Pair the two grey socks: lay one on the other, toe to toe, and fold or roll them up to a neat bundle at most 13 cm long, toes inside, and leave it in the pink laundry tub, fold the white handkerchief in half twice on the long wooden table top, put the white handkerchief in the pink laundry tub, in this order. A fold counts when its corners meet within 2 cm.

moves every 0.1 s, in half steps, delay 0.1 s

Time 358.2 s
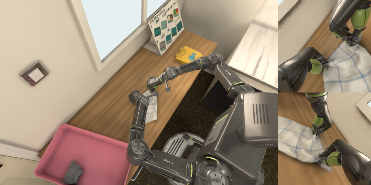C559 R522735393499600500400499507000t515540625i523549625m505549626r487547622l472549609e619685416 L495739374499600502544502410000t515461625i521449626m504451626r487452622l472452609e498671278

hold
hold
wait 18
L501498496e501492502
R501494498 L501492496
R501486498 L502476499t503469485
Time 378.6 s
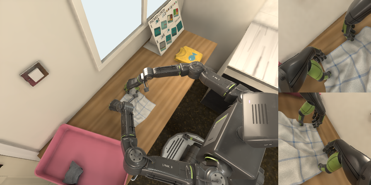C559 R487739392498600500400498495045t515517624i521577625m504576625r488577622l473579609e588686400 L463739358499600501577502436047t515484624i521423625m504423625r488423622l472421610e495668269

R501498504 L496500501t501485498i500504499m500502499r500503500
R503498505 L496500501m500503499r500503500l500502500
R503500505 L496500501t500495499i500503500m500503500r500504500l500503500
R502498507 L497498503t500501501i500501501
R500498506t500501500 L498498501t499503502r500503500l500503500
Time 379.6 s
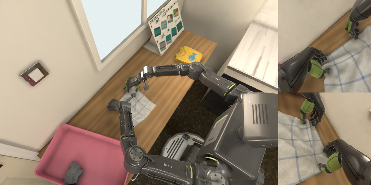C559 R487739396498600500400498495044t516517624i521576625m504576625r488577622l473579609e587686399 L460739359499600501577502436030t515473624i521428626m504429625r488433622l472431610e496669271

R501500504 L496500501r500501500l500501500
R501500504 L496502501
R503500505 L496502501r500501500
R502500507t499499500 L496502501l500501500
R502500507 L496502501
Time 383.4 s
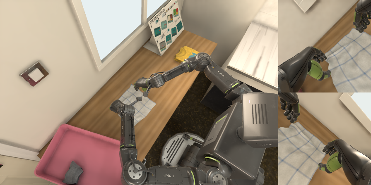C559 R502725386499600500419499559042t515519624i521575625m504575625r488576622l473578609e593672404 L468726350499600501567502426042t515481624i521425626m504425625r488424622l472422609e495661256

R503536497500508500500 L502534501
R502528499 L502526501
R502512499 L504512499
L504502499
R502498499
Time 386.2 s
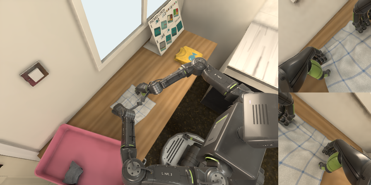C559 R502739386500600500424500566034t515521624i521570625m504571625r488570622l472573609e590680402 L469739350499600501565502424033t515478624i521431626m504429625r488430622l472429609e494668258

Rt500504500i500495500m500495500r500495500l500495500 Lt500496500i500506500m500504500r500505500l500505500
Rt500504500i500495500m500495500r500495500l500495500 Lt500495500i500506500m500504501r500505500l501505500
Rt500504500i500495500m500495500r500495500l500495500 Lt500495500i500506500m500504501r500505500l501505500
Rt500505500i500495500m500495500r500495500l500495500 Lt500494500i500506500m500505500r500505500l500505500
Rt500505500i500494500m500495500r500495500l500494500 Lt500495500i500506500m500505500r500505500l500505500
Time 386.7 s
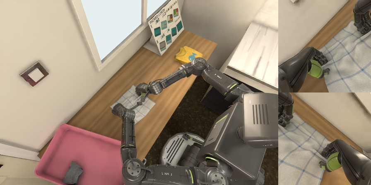C559 R502739386500600500424500566023t515525624i521562626m504563625r488562622l472565609e590680402 L469739350499600502565502424019t515473625i521440626m504436625r488438622l473437609e494668258

Rt500505500i500494500m500495500r500495500l500494500 Lt500495500i500506500m500505500r500505500l500505500
Rt500506500i500494500m500495500r500495500l500494500 Lt501494500i500507500m500505500r500505500l500505500
Rt500506500i500494500m500495500r500495500l500494500 Lt501493500i500507499m500505500r500505500l500505500
Rt500506500i500494500m500495500r500495500l500494500 Lt500493499i500507498m500505500r500505500l500505500
Rt500506500i500493499m500495500r500494500l501494500 Lt500492499m500505500r500505500l500505500
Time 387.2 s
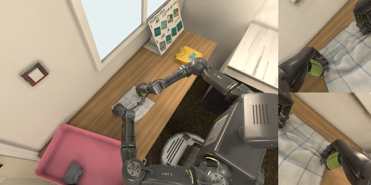C559 R502739386500600500424499566008t515532625i521554626m504555625r488554622l472556610e590680402 L469739350499600502565502424005t515467625i521449626m504444625r488446622l472445609e494668258

Rt500506500i500494498m500495500r500494500l501494500 Lt500492499m500505500r500505500l500505500
Rt501507500m500495500r500495500 Lt500498500i500501500m500505500r500505500
Rt501504499i500499500 Lm500505500
Rt502516495i499494498m501496498 Lt501491498i499504499m500502499
Rt503527490i499489495m501493496 Lt502480493i499510496m500504497
Rt504535485i498484492m501491495 Lt503470488i498515494m501506496
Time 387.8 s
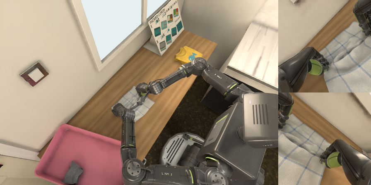C559 R502739386499600500424499566000t514534625i521547625m504550626r488547622l473549610e590680402 L469739350499600502565502424000t515464625i521450626m504450626r488453622l472451609e494668258

Lt503468486i498517493m501508496
Ri499485493 Lt503469486
Li497518492
R502502501 L501502496
R502490501 L503490497e501488502
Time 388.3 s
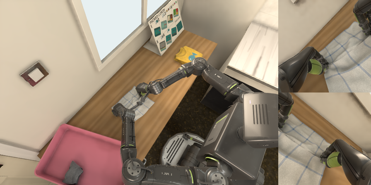C559 R502739386499600501424499566000t514536625i521547625m504550626r488547622l473549610e590680402 L469739350499600502565502424000t514460625i520449626m504451625r488453622l472451609e494668258

R502474501 L502474499498500499500
R504462499e501474502 L502460501499500498500
R504458499500500500500 L502458499
R502472499 L502472499
L502488499
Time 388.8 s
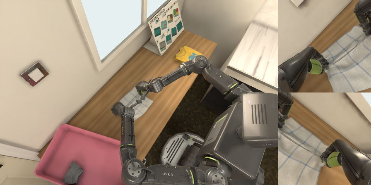C559 R502733386500600500424499566000t512539624i521547625m504550626r488547622l473549610e591675403 L469733350500600501566500425000t515460625i521449626m504451625r488453622l472451609e494664257

hold
R502498501
hold
hold
R511478493500498500500 L512480493
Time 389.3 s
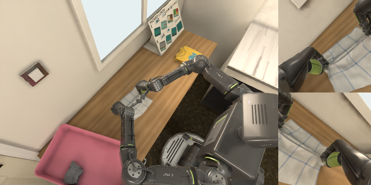C559 R502731386500600500424500566000t512539624i521547625m504550626r488547622l473549610e591675403 L469732350500600501566500424000t515460625i521449626m504451625r488453622l472451609e494664257

R520458487500496500500 L523460486498498501500
R528444483500494500500 L530442477
R531440480500494500500 L535436475500498500500e506464473
R531436480500494500500 L537436473500498500500
R533438479498492499500 L537438473498498499500
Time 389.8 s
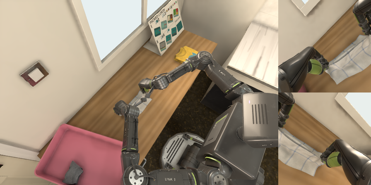C559 R508719382500600500422499562000t512539624i521547625m504550626r488547622l473549610e594670405 L476719345500600501567501426000t515460625i521449626m504451625r488453622l472451609e495658252

R538444476499492498500 L540444470498498499500
R541450473501492498500 L545450467500496500500
R547462468500490500500e524474509 L553462461
R552472465500490500500 L558472459498498499500
R554482466500492500500 L558482459498498499500e510482472
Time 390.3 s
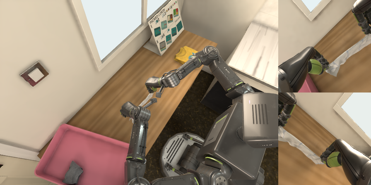C559 R519706374500600500417500555000t512540624i521547624m504550626r488547622l473549610e600662408 L488706336500600501569501427000t515460625i521449626m504451625r488453622l472451609e498651243

R551490467500492500500t506528487 L556490460500496500500
R544494471501492498500 L548494464
R536496475501494498500 L540496470498498499500
R528498481498496499500 L532496478
R520498487498496499500 L523496484
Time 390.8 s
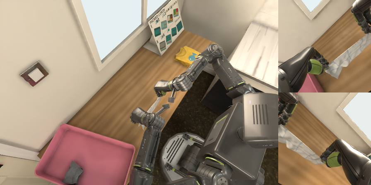C559 R531704366500600500413500550000t512540624i521546624m504550626r488547622l473549610e605660410 L501704327500600501571500429000t515460625i521449626m504451625r488453622l472451609e500648235

R512498493 L513498491
hold
hold
hold
hold
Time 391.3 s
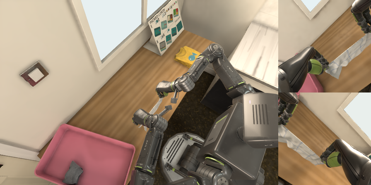C559 R533704365500600500413500548000t512540624i521546624m504550626r488547622l473549610e606660410 L503704326501600500571500429000t515460625i521449626m504451625r488453622l472451609e500648234

hold
hold
hold
hold
hold
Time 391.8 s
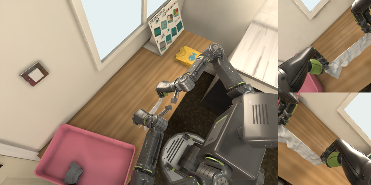C559 R533704365500600500413500548000t512540624i521546624m504550626r488547622l473549610e606660410 L504704326501600500571500429000t515460625i521449626m504451625r488453622l472451609e500648234

hold
hold
hold
hold
R502500501 L500500500
R496512505 L494512505
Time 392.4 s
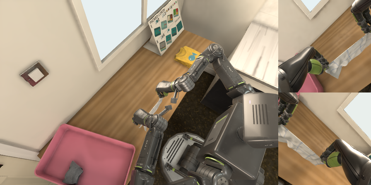C559 R533704365500600500413500548000t512540624i521546624m504550626r488547622l473549610e606660410 L503704326501600500571500429000t515460625i521449626m504451625r488453622l472451609e500648234

R488528511 L488526511
R478542518 L480540519
R469546526499500498500 L469546526499500498500e491512529
R459538534495500494500 L459538534495500494500e491510537
R451528538496500493500 L451526540493500494500e491512543
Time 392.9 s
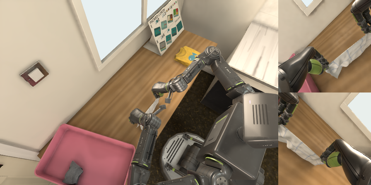C559 R527714370502600499413503549000t512540624i521546624m504550626r488547622l473549610e604665410 L497714330502600499571498429000t515460625i521449626m504451625r488453622l472451609e498651238

R449524539495500490500 L450522542492500493500e492512548
R448522541495500490500 L450524542492500491500e493512552
R449528539493500489500 L453528540493500489500
R452536536493500488500 L455536539491500489500
R454540534493500488500 L456540537488500490500
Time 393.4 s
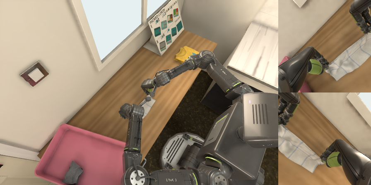C559 R512722380513599493414515548000t512540624i521546624m504550626r488547622l473549610e598670407 L483722341511599490570486430000t515460625i521449626m504451625r488453622l472451609e496655251

R457542533493500488500 L458542536488500490500
R459540532493500489500 L461540534491500489500
R462536529493500489500e456516466 L466536532493500489500
R470528524495500490500 L472530525494500492500
R478520518497500495500 L480522517495500496500
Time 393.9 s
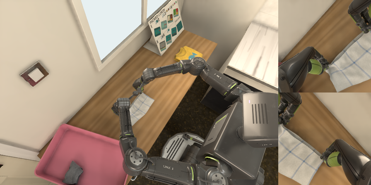C559 R501733389525596486416529546000t511545622i520544623m504550626r488547622l473549610e586676399 L472733350521596480568471432000t515460625i521449626m504451625r488453622l472451609e496664268

R489510507499500498500 L491510508496500499500
Rt506514494i500496498m500494496r500504500l500504500 L499500502
hold
Rt506515494i499495497
R502498501
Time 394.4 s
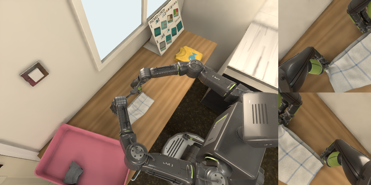C559 R499735390528595485417531546000t512546622i522546624m503551626r488550622l473552609e582677396 L470735351522595478567469433000t515460625i521449626m504451625r488453622l472451609e497667273

Rt504506498i500498499m501496498
Rt503497501i501502501m500498499
Ri501502501
Ri500502501m500498499
Rt502496500i501504501m500500499r500502500l499502500 Lt503475489i498514494m500504497r499497500l500498500
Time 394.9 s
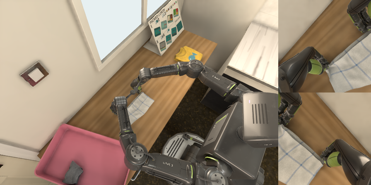C559 R499736390527595485417531546000t511544623i522548625m503552626r488551622l473553610e582677396 L469736351522595478567469433000t515460625i521449626m504451625r488453622l472451609e497667273

Rt502488501i501512502m500508500r500508500l500506500 Lt501493496i500499500m500492500r499489501l498490501
Rt502479501i501520501m500514500r500519500l499517500 Lt501514500i501482500m500479502r499479502l499478501
Rt501479501i501524500m501515499r500515500l500516500 Lt501522500i502479499m500476501r500479500l500477500
Ri499516498m501513499r500509499l500514500 Lt501524501i501480499r501487499
Rt501494500m500509500r500507500l501508499 Lt500512500m500492499r501492498l501492499
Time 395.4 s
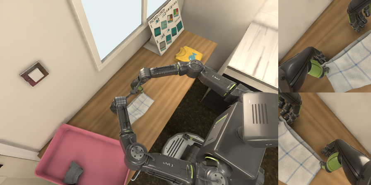C559 R499736390527595485417531546030t514523624i523569626m504566625r488568622l472569610e582677396 L469736351522595478567469433029t515474624i521431626m504429626r487432623l471428610e497667273

Li500497500r501494499l501496499
Rt501501501i499500500m500502500r500504500l500502500
Rt501501501
hold
hold
hold
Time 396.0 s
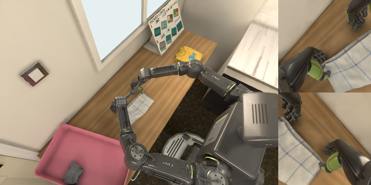C559 R499735390527595485417531546038t515521625i521573626m504573625r488573621l472575609e582677396 L469736351522595478567469433042t515482624i521425626m504424625r488424621l472422609e497667273

R502496501 L502496501
R502494501 L502492501
R502482499 L502482499
R502468499 L502468499
R514454502501498504500 L506452500502508501500
R532444505502494509500 L515444500506522500500e500478487
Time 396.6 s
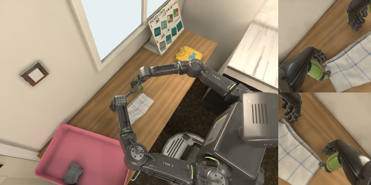C559 R499731391527595485417531546038t515521625i521573626m504573625r488573621l472575609e583676396 L469731352522595478567469432042t515482624i521425626m504424625r488424621l472422609e497665273

R553444510504488514500 L525448501510536501500e498480479
R577454514506480521500 L530456503512550501500
R591462516507476525500e618494568 L534466504515558500500
R595464516507476527500e625494556 L534470504516560501500
R594464515507476525500 L533470501516560501500e495516482
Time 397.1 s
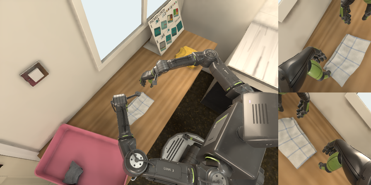C559 R517718395511599494406512533038t515521625i521573626m504573625r488573621l472575609e604672411 L476719353512597481533478408042t515482624i521425626m504424625r488424621l472422609e496662267

R592468515506476523500 L534474498515560500500
R583464516505478524500 L533468501516560501500
R577476514504480520500 L532476499515560500500
R567476512505482518500 L529472500514556502500
R557478511504484516500 L527476500514550502500
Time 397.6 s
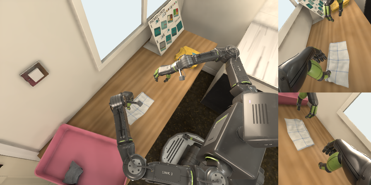C559 R539710399489599500401489513038t515521625i521573626m504573625r488573621l472575609e638672419 L485712354503599490477491403042t515482624i521425626m504424625r488424621l472422609e495667263

R546482507503488511500 L523478499513544500500e502508509
R536484506502490509500 L519482499511538499500e502502513
R524490503500494506500 L516484501508530500500
L515486500506524502500
L509490498504516501500
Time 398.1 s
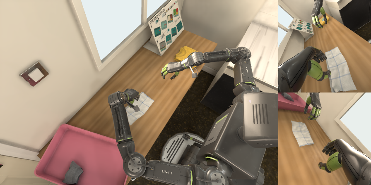C559 R548707401479598500402479504038t515521625i521573626m504573625r488573621l472575609e655674417 L490708355500600499444499417042t515482624i521425626m504424625r488424621l472422609e495668266

hold
L501498496
hold
L501498496500500500500
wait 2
R499496496 L499498496
hold
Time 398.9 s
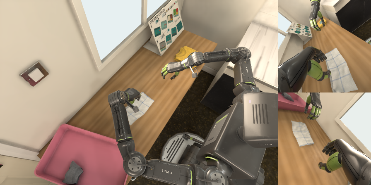C559 R548707401479598500402479504038t515521625i521573626m504573625r488573621l472575609e655674417 L491707355500600500440500420042t515482624i521425626m504424625r488424621l472422609e495669267

L501498496
hold
hold
L504514501
L505532504501500498500
L508548507502500499500
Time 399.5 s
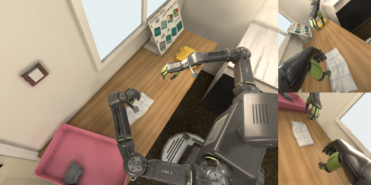C559 R548706401479598500402479504038t515521625i521573626m504573625r488573621l472575609e655674417 L491708355500600500440500420042t515482624i521425626m504424625r488424621l472422609e495669267

L509558511502500499500
L510562509503500497500
L510562509e501528502
L508562507502500499500
L507558504
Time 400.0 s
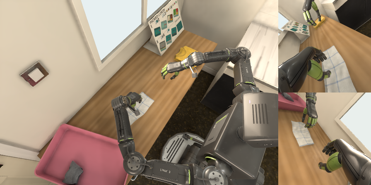C559 R548707401479598500402479504038t515521625i521573626m504573625r488573621l472575609e655674417 L494724358502600502440503420042t515482624i521425626m504424625r488424621l472422609e495678268

R501496498 L503552503
L502546501
L501534498
L501522498502500501500
L501512498
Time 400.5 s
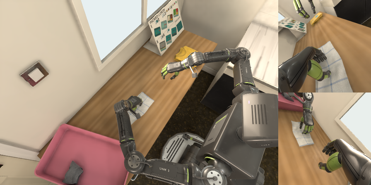C559 R548707401479598500402479504038t515521625i521573626m504573625r488573621l472575609e655674417 L494738359502600502440503420042t515482624i521425626m504424625r488424621l472422609e495685269

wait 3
L501502498t500499501
L501504498
hold
L499504496501500498500t499499500
hold
